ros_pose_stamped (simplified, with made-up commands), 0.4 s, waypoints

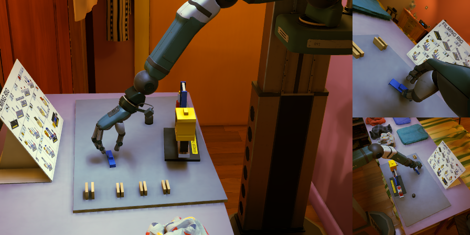R 230 -677 58, 4 -3 -100, 17 -98 3, 27, tips 15 26 124, 24 68 126, 7 68 125. Base. Camera 1613 -643 885, -88 11 -46, 11 99 4
pose: {position: {x: 0.2299, y: -0.6770, z: 0.0584}, orientation: {x: 0.996, y: 0.088, z: 0.020, w: 0.015}}
gripper: {position: 0.0271}
thumb: {thumb_x: 0.0151, thumb_y: 0.0257, thumb_z: 0.1245}
index: {index_x: 0.0236, index_y: 0.0676, index_z: 0.1255}
middle: {middle_x: 0.0066, middle_y: 0.0680, middle_z: 0.1250}
base: {forward: 0.0000, left: 0.0000, turn_left: 0.000}

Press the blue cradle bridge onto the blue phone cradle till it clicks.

pose: {position: {x: 0.2288, y: -0.6762, z: 0.0370}, orientation: {x: 0.995, y: 0.092, z: 0.018, w: 0.018}}
gripper: {position: 0.0270}
thumb: {thumb_x: 0.0153, thumb_y: 0.0251, thumb_z: 0.1245}
index: {index_x: 0.0244, index_y: 0.0669, index_z: 0.1257}
middle: {middle_x: 0.0065, middle_y: 0.0680, middle_z: 0.1249}
base: {forward: 0.0002, left: 0.0000, turn_left: 0.000}
